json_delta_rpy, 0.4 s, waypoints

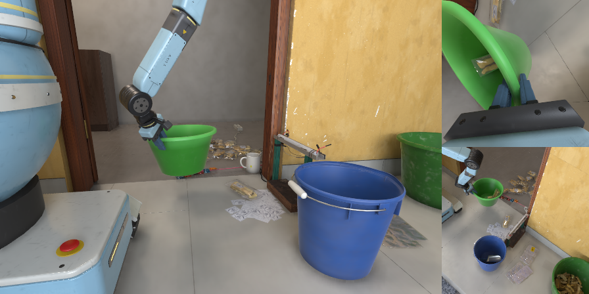R 421 375 288, 30 51 -80, -41 -69 -59, 21. Camera 494 -542 534, 16 95 -28, 99 -17 0

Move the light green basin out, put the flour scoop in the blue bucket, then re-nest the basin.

{"arm": {"position": {"x": 84.5, "y": -109.1, "z": 73.2}, "rotation": {"roll": 0.5, "pitch": -0.4, "yaw": -10.9}, "grip": 0.01}}
